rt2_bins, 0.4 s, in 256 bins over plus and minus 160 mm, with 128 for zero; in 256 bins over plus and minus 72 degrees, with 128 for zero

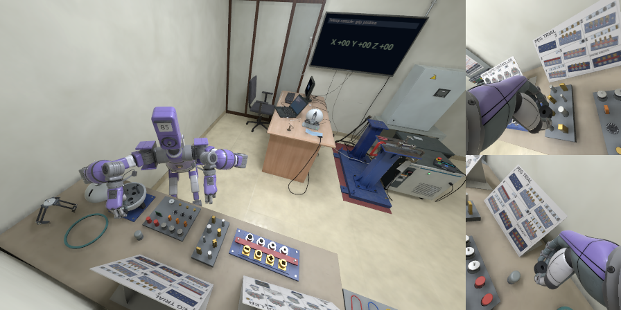R 536 -216 230, 0 -1 -100, 100 -4 0, 22, tips 15 27 124, 24 64 125, 7 64 125, -10 43 56. L 531 200 243, 0 -1 -100, -100 0 0, 22, tips 15 -29 124, 24 -66 125, 6 -65 125, -10 -42 56. Base. Camera 1089 181 1000, -75 18 -63, 19 98 6

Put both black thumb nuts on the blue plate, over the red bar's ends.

0 124 138 136 128 128 130 235 128 128 128 128 128 128 128 128 128 128 128 128 128 128 128 128 128 128 237 128 128 128 128 128 128 128 128 128 128 128 128 128 128 128
